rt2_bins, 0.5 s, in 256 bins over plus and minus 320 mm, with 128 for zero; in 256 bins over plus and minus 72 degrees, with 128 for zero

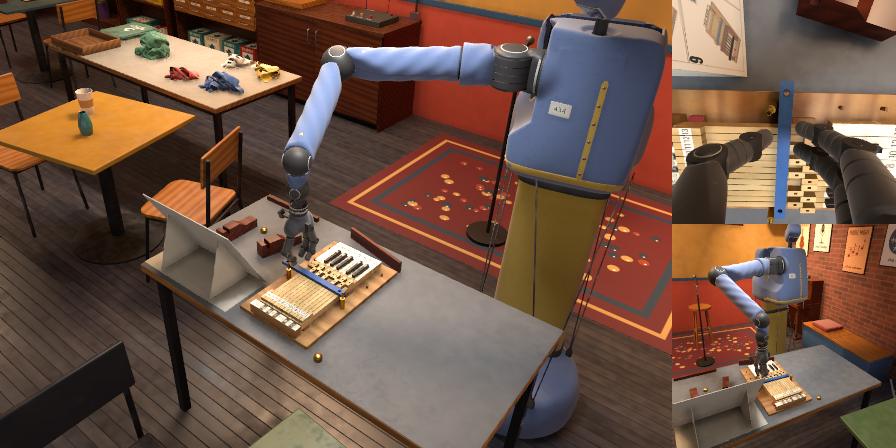R 621 -720 113, 0 0 -100, -97 25 1, 27, tips 0 -26 177, 15 24 178, -15 24 178. Base. Camera 1999 87 1293, -75 -37 -55, -45 89 2

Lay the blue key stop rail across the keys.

0 128 128 117 128 128 128 210 128 128 128 128 128 128 128 128 128 128 128 128
